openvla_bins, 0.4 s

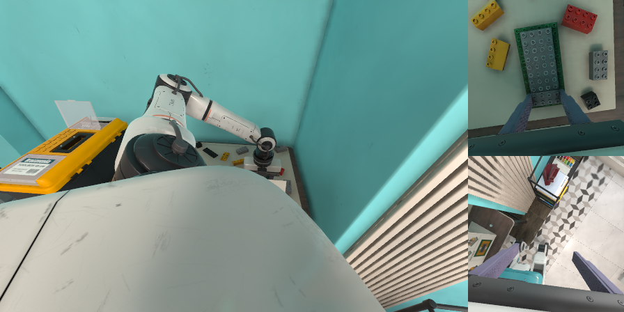R 303 238 9, 0 77 64, 29 61 -73, 128. L 100 146 717, 0 77 64, 99 7 -8, 62. Base. Head 73 40. Camera 608, 0 -77 -64

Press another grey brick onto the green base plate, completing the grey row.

128 128 128 128 128 128 255 127 136 134 128 128 128 105 128 128 128 128 128
